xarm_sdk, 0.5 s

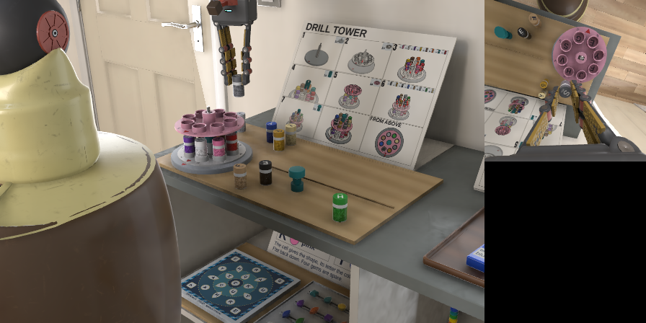R 621 209 193, 1 0 -100, -32 95 0, 25. Base. Camera -297 -745 550, 64 66 -40, 71 -71 -5
arm.set_servo_cartesian([621.2, 208.9, 193.4, -179.8, 0.7, -161.5])
arm.set_gripper_position(159)
base.move(0.0, 0.0, 0.0)

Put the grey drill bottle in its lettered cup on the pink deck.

arm.set_servo_cartesian([528.7, 183.6, 205.9, -179.9, -0.2, -162.0])
arm.set_gripper_position(107)
